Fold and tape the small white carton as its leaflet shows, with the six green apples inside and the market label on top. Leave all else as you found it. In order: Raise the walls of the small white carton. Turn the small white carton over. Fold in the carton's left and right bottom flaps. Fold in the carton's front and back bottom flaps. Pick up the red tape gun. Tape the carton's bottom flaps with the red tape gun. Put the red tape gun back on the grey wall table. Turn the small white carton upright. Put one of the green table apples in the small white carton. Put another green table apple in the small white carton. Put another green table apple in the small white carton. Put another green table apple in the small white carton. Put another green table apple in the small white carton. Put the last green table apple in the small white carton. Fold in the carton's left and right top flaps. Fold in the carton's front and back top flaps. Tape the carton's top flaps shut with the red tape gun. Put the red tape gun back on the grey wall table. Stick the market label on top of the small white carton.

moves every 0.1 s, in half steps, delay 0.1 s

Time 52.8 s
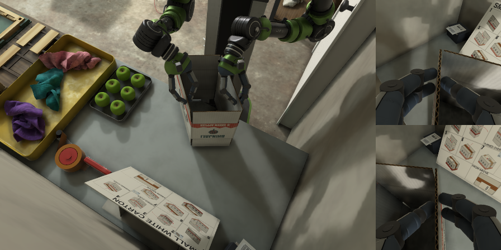C564 R495692372523567429404503472003t500489646i512508647m488510647e488691482 L538692371520559422403500475003t500510645i512491647m488490647e619687452

Rt500500499i500499499m500495500 Lt500499500i500503499m500501500
Rt500505497i500494497m500497498 Lt500495497i500506497m500504498
Rt500510495i500491496m500495497 Lt500491495i500510496m500507496
Rt500514494i500488495m500493496 Lt500488494i500512495m500510495
Ri500489495 Lm500509496
R498498499500502500500 L499498497500504500500
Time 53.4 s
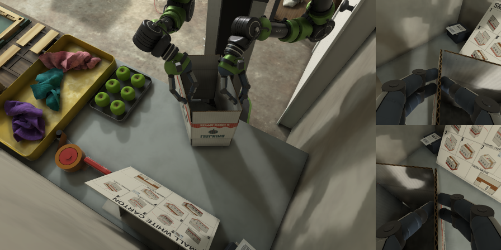C564 R495692372523567429404503472000t500490645i512507647m488507646e488691482 L538693371520559422403500475000t500509645i512493647m488493646e619687452

R494498498501504498500 L496496492500508500500
R488496493501510498500 L491496484499514502500
R480496491501514498500 L485498476499518502500
R473496486499520497500 L479498465499526502500
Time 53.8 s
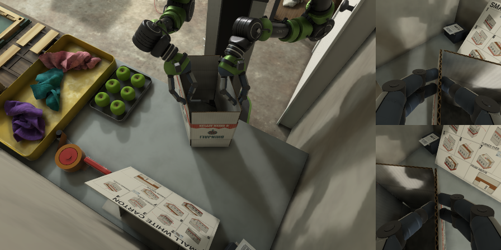C564 R494692371522567429403504474000t500491645i512507647m488507646e488691481 L537692370517559421402500479000t500509645i512493647m488493646e618687453

R466498481499524496500 L473498456499534502500
R464498481499528496500 L469498451499538504500
R462498482499528496500 L467496450500540506500
R461498484499530496500 L467496450500540506500m500506497
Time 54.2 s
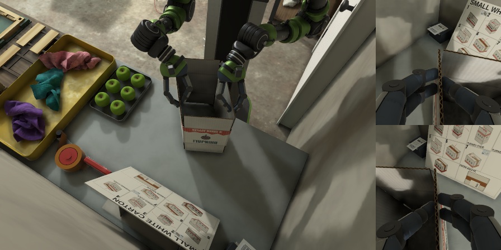C564 R488692368513567427401506488000t500491645i512507647m488507646e489691481 L532692362501559419400499497000t500509645i512493647m488494646e614687457

R461498484499530496500 L467498450501540504500
R463498485499530496500 L465498449501540504500
R465500485499528497500 L463498449501542504500
R466500488499528497500 L463498449501542504500
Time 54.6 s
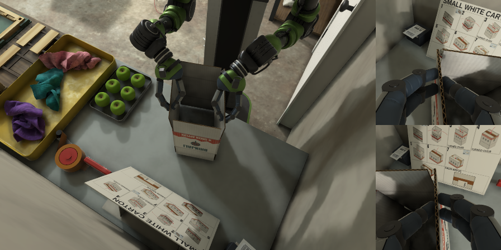C564 R481692365502566425401509506000t500491645i512506647m488507646e489690482 L525692353480559422402495521000t500510645i512493647m488495645e604689456

R466500488499530497500 L464500451501542504500
R467500490499530497500 L464500453501540504500t500487494m500504499
R471500492497528497500 L466500454501538503500
R474500495497524497500 L470498459501534503500
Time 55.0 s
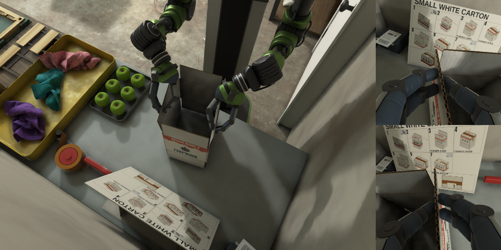C564 R474692362490566426403511524000t500491645i512506647m488507646e489690483 L518692344460558429411492544000t500510645i512493647m488495645e595691447

R480500497499520497500 L477500468501530503500
R485502499499514497500 L484500479499522502500
R491502501498510499500 L490502488500514500500t500486493m500502499
hold
